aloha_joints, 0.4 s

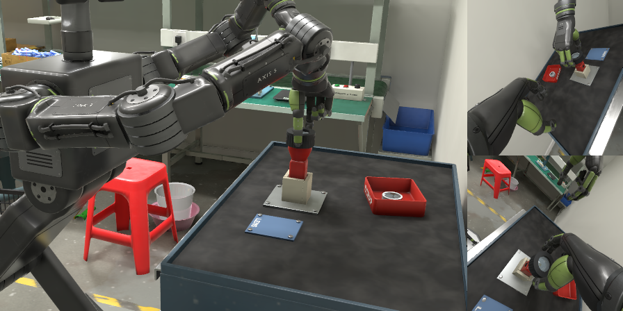R joints 99 13 -71 64 112 -85 -40, 510 32 143, 1 -2 -100, -10 99 -2, 64, tips 15 7 124, 24 86 126, 6 86 126, -10 40 66, -21 39 60. L joints 119 63 -76 107 101 -86 21, 435 244 226, 3 -1 -100, -88 47 -4, 52, tips 15 -13 124, 24 -80 125, 6 -80 125, -10 -40 66, -21 -39 59. Torso joints 376. Base. Camera 747 -983 458, -33 88 -33, 93 36 3
[2.069, 1.096, -1.333, 1.860, 1.766, -1.500, 0.369, 0.55, 0.015, -0.013, 0.124, 0.024, -0.080, 0.125, 0.006, -0.080, 0.125, -0.010, -0.040, 0.066, -0.021, -0.039, 0.059, 1.726, 0.222, -1.235, 1.115, 1.957, -1.483, -0.698, 0.66, 0.015, 0.007, 0.124, 0.024, 0.086, 0.126, 0.006, 0.086, 0.126, -0.010, 0.040, 0.066, -0.021, 0.039, 0.060, 0.376, 0.000, 0.000, 0.000]

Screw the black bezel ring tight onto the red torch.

[2.070, 1.094, -1.333, 1.862, 1.766, -1.500, 0.372, 0.55, 0.014, -0.013, 0.124, 0.024, -0.081, 0.125, 0.006, -0.080, 0.125, -0.010, -0.040, 0.066, -0.021, -0.039, 0.059, 1.717, 0.135, -1.194, 0.940, 2.013, -1.642, -0.993, 0.67, 0.015, 0.007, 0.124, 0.024, 0.086, 0.125, 0.006, 0.086, 0.126, -0.010, 0.040, 0.065, -0.021, 0.039, 0.060, 0.376, 0.000, 0.000, 0.000]
